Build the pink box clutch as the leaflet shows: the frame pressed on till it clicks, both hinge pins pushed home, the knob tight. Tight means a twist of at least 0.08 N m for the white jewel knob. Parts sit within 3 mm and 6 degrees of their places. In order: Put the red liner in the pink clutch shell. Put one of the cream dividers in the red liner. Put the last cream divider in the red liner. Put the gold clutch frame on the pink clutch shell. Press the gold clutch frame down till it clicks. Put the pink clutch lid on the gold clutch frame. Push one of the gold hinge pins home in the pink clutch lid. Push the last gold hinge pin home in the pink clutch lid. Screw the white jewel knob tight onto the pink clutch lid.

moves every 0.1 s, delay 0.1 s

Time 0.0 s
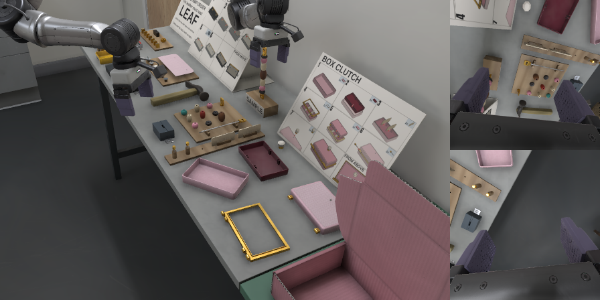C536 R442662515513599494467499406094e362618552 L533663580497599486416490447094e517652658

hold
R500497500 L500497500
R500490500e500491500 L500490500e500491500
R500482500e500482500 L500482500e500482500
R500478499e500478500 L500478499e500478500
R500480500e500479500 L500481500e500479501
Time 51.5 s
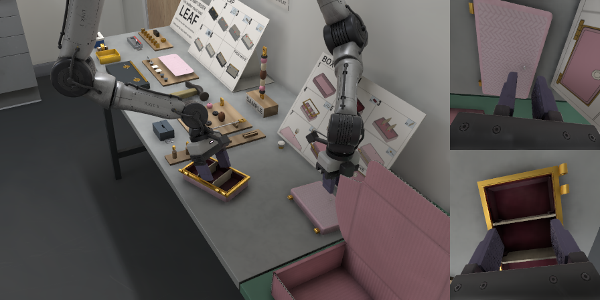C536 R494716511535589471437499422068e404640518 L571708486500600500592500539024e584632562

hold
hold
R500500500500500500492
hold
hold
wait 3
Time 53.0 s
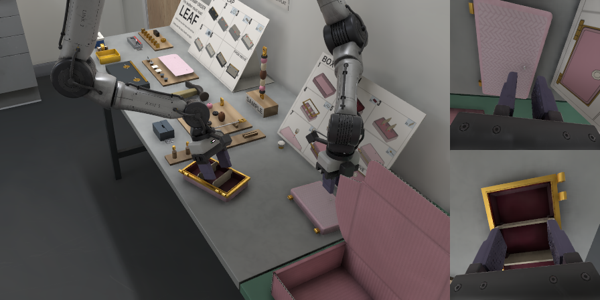C536 R495714510535589471437499422060e404640517 L571708486500600500592500539024e584632562

R502498499
hold
hold
hold
hold
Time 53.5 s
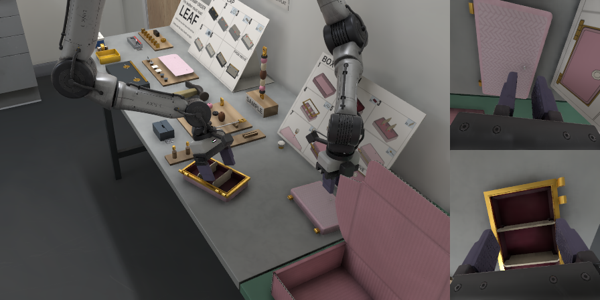C536 R496714510535589471437499422085e405641516 L571708486500600500592500539024e584632562

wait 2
R500502500
R500503500
R500504500
R500504500
R500504500
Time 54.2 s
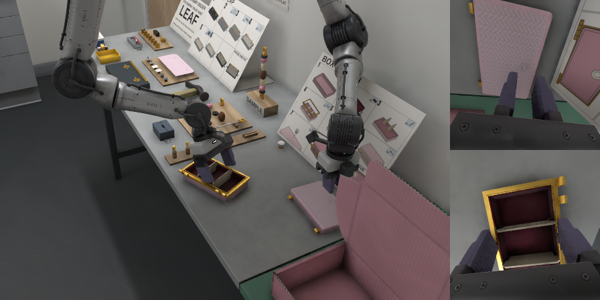C536 R496715510535589471437499422087e405641517 L571708486500600500592500539024e584632562

R500504500
R500505500
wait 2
R500502500 L500503500
R500498500 L500506500
R500491500500500500500 L499511501
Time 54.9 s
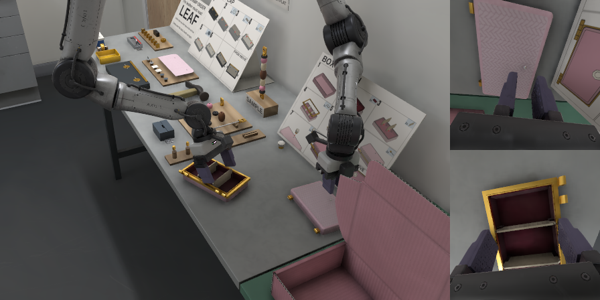C536 R496715510535589471437500422087e405641517 L571708486500600500592500539024e583633562

R500484500 L499514501
R500481499 L499516500
R500482500e494498501 L500516499
R500486500 L500513500
R499491501501501500460 L500510500
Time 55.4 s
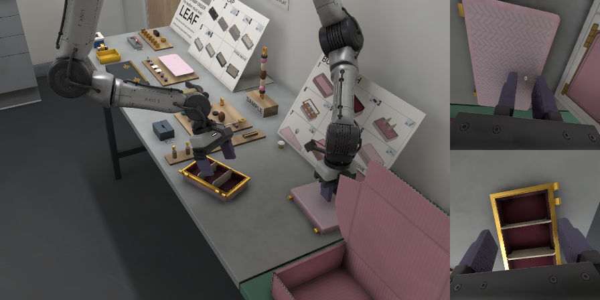C536 R496707509535589471437500422087e403640516 L571716486500600500592500539024e580634559

R496495501502503502460 L500507500
R492498503505507505460 L500504500500500500476
R485499508510513509500
R479499511514518512460
R474498513517521513460 L500500500
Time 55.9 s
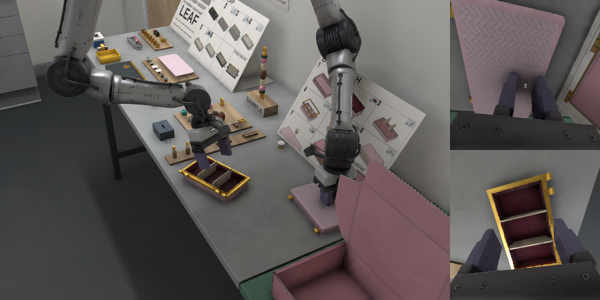C536 R492705511526594476429501430071e402640517 L571719486500600500592500539021e578634558

R472497514519523513464
R472496516521524512500
R473496516522525511500e492498515
R474496516524525508500e488496516
R475496517524524505500
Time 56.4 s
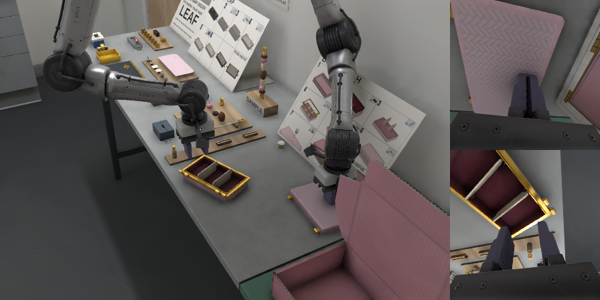C536 R478703519499600507406501467032e399639524 L571719486500600500592500539003e578634558

R475495516524524503500 L500496500
R475494516525524501500 L500491500
R476494516525524499500 L500484500
R478494515524524497500e477486519 L499478500
R479493515524524494500e477485521 L497475502
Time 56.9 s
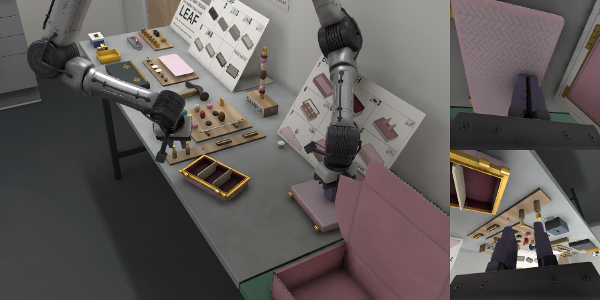C536 R464700528508586550401502513026e388634531 L571715486500600500592500539003e580634560

R480493514523524492500e477483521 L494476505500499501500
R480493512521522491500e480484520 L485481510500496501500
R483494510518520491500 L476487516500494500500
R488495508513515493500 L466494523500493500500
R492497505508510495500 L460499527500492500500
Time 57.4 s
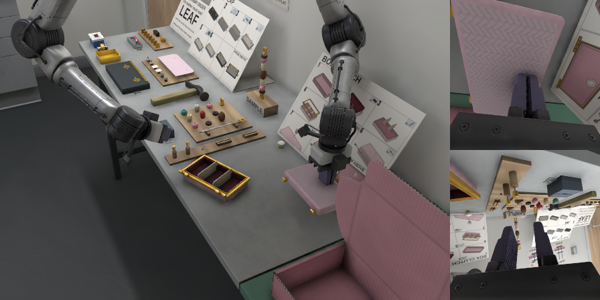C536 R454696535545557569416501554026e377626542 L565704491500600500590500543003e583634567

R497499502504505498500 L458501529501491500500
L457500529501491500500e483510522
L457500529500491500500e483509521
R500500500 L457500529500491500500
L456501530500491501500
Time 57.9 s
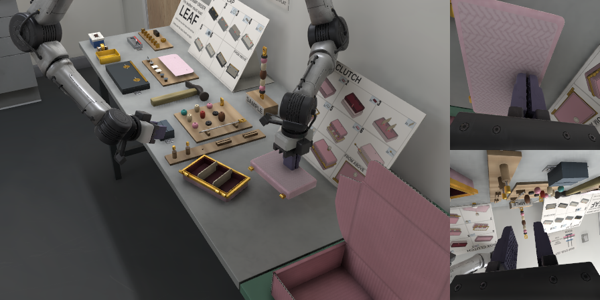C536 R452695536553550568421500562026e375624545 L543704506500600500582500558003e575640579

L457501530500490501500
L458500529500490500500
L458500529500491500500
L460500527500492500500
L465501524500493500500e479503516
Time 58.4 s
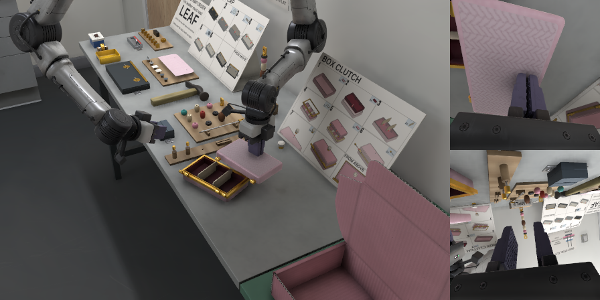C536 R452695536553550568421500561026e375624545 L519704522500600500570500571003e561645591

L474500517500495500500
L484500511500496500500
L492500506
hold
hold
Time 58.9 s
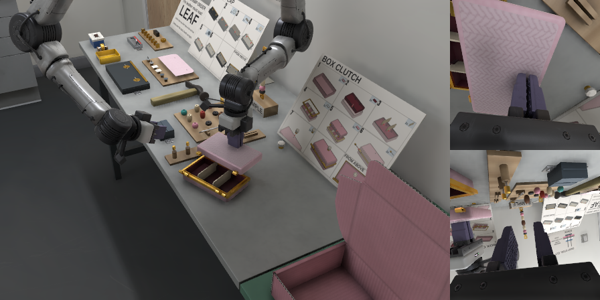C536 R452695536553550568421500561026e375624545 L507704530500600500563500577003e553646597

hold
L497500496
L493500492501500500500
L488500486502499501500
L484501482503499501500
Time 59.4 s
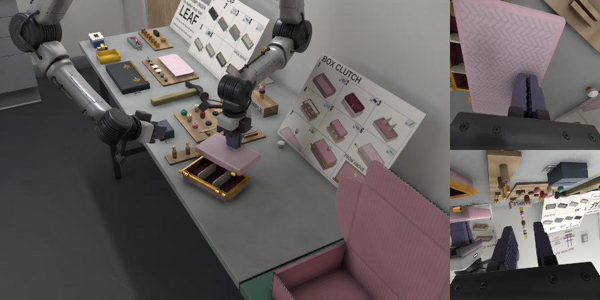C536 R452695536553550568421500561026e375624545 L505704529500600501563500577003e551646595

L482501479503499500500
L482502480503499500500
L487504485502499500500
L492506490502499501500
L497507495
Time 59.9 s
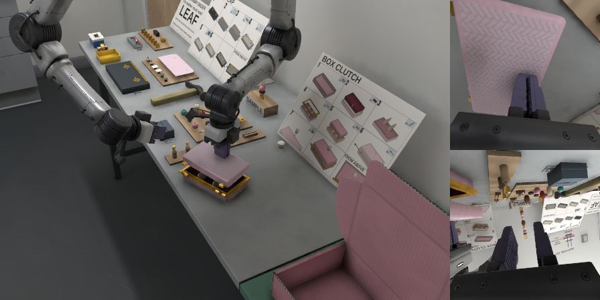C536 R451695536553550568421500561026e375624545 L497706519499600506562496578003e541647584

L500506498500500500500
L501504499
L501502499
hold
L502500499
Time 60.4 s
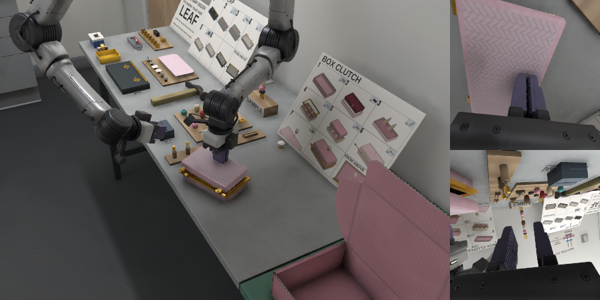C536 R452695536553550568421500561026e375624545 L496708518499600507562495579003e540647582

L502500499
L502500499
L501500499
L500501499
L500501499499500499500
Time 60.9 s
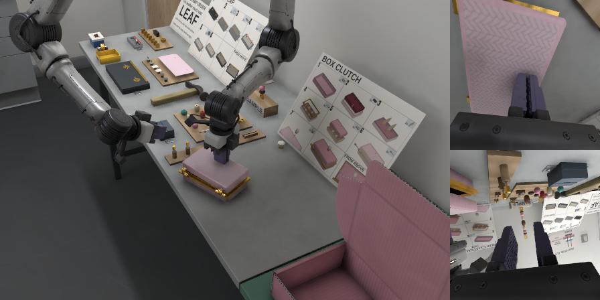C536 R452695536553550568421500561026e375624545 L497709517499600507562495579003e540647582

L499501500e502500498
L498502501499500499500
L499502501499500499500
L498501501499500499500
L497501501499500499500
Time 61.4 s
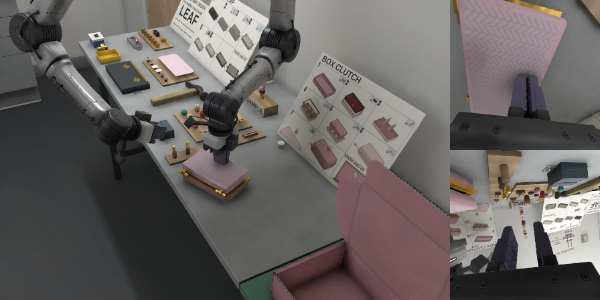C536 R452695536553550568421500561026e375624545 L497710517501600505561495579003e541647581

L498501501499500499500
L498502500499500499500
L499502500
L500502500499501500500
L501502500
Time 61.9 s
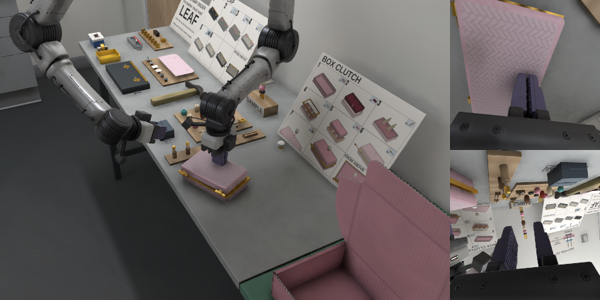C536 R452695536553550568421500561026e375624545 L496710517503600504561495579003e540647582

L501502500499500500500
L500502500
L500502500500500500514
L500501500500500500508
hold
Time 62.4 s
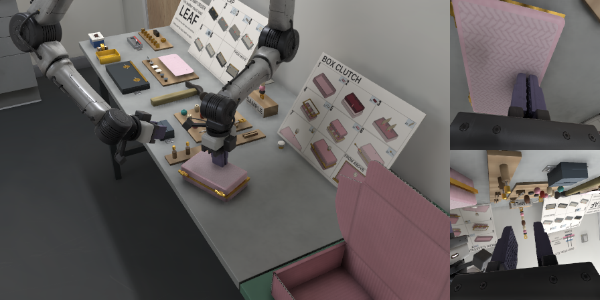C536 R452695536553550568421500561026e375624545 L496711517502600503562497579003e540647582

hold
hold
hold
L501500500
L502499501
L502499502
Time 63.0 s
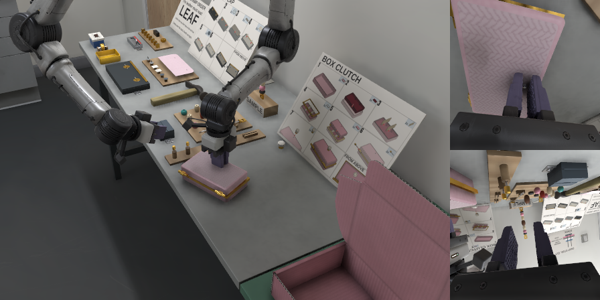C536 R452695536553550568421500561026e375624545 L496712517502600503562497579011e540647582

L502500503
L502500502
L502500502
L501500502
L501500502
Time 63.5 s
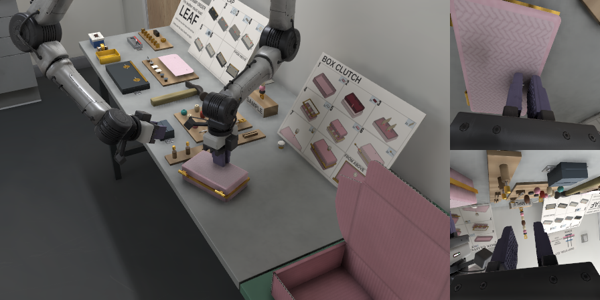C536 R452695536553550568421500561026e375624545 L497711518502600502562497579011e541647583

hold
hold
hold
R503501501500502500500 L500497500500500500509
R505502502500505500500 L500494499
R509504504500509500500 L499491499499503500500
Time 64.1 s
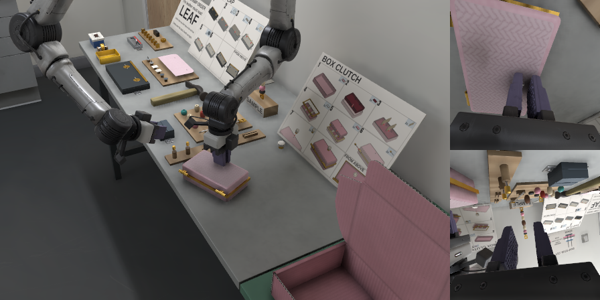C536 R452695536554550568422500562026e375624545 L497711519502600502562497579011e541647584

R512505505500513500500 L498489498498507499500
R515506507500516500500 L499490497496513497500
R516507507500517500500 L499494496494520495500
R515506506500517500500 L499497496492526494500e517499491
R514505505500515500500 L499499496490530494500e522498491
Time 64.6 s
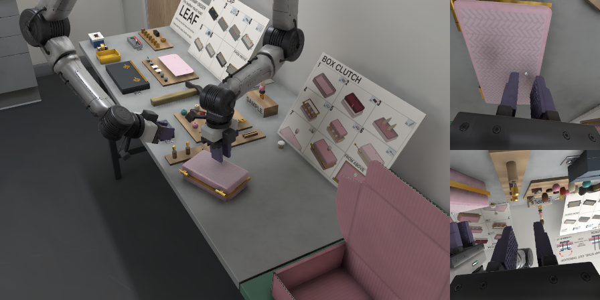C536 R459698539569550553439500579026e379624556 L497706517506600496575498566020e544647583

R510504504500511500500 L500501496489531495500e523497493
R507503502500507500500 L499501496489531497500e523496494
L498500496489531498500e525495494
R501500500 L497500496488531499500e526495494
L497500497488531501500e527494494
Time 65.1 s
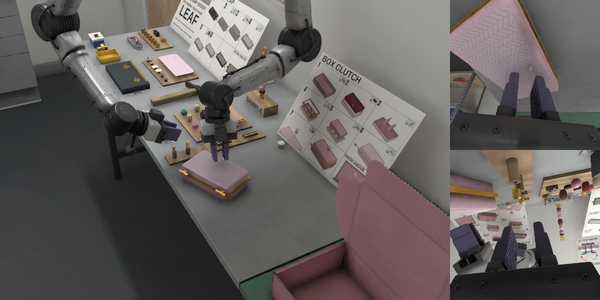C536 R463700541577550540454500589026e383624564 L496706515505596472599499514020e556645578

L496500497488531503500
L496500497489531504500
L496500498490530505500
L496501498491527505500e525489484
L497503499493522504500e519490484
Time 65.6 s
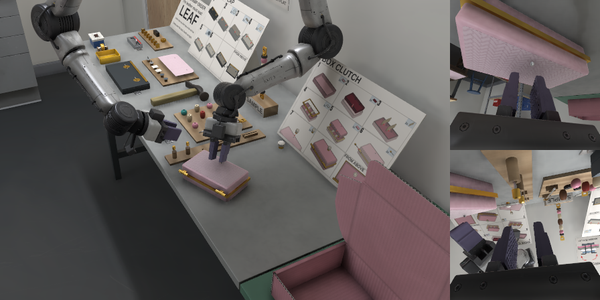C536 R463700541577550540454500589026e383624564 L494706514479587456591500457020e571641574

L498505499495515503500
L499507500497508502500
L499509501
L499509500
L500507499
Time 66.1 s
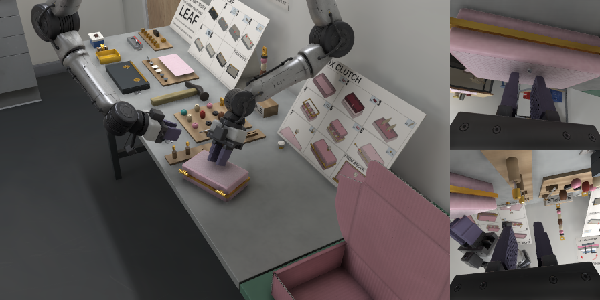C536 R463700541577550540454500589026e383624564 L493709514464582456577500437020e576638570

L500507500
hold
hold
R500504500
R500508500500501500500
R500512500
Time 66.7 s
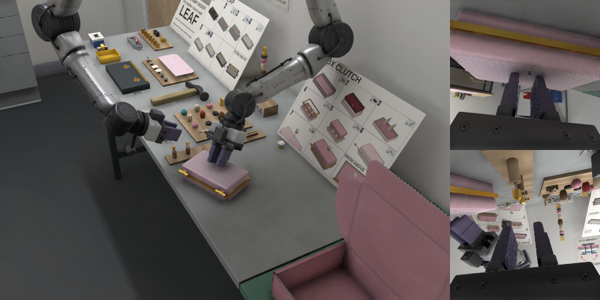C536 R464701541577550540454500589026e383624564 L493710514464582455577500437020e575638570

R499516500
R499516500
R500514500
R500510501 L500507500
R499506500500500500474
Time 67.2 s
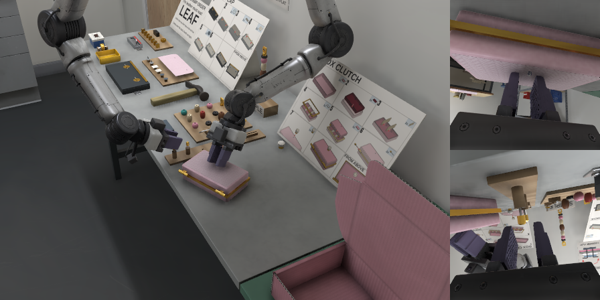C536 R464709541577550539455500589026e387627563 L493710514464582456577500437020e575638570

hold
hold
hold
hold
hold
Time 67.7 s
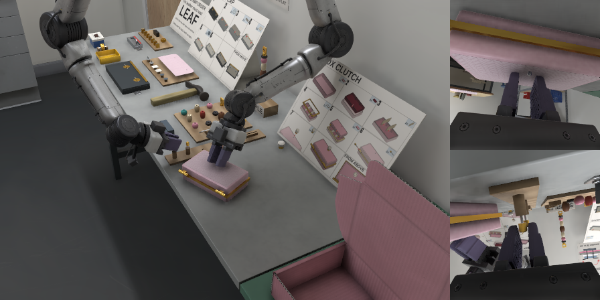C536 R464710540577550539455500589009e388628562 L493710514464582455577500437020e575638570

hold
R500500500e492499488
Re483497475
Re480497468
Re481497466
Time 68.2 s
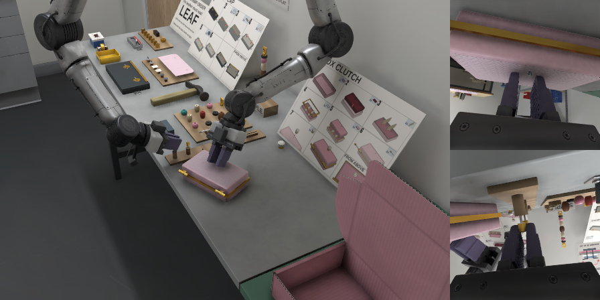C536 R464710541577550539455500589008e384627557 L493710514464582455577500437020e575638570

R499500500e484497465
Re488497465
Re491497466
Re493497467
Re495497469
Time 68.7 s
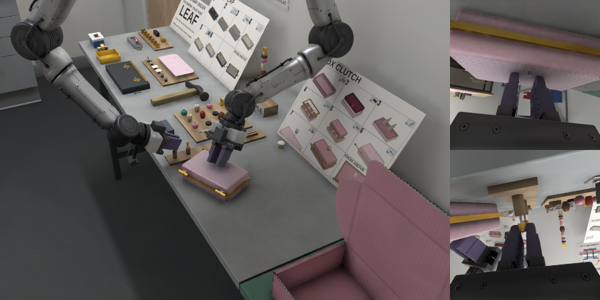C536 R464710541577550539455500589008e377626539 L493710514464582456577500437020e575638570

R499499500e497498475
R499496500e497497488
R499492500e495496497
R499487501
R500483500
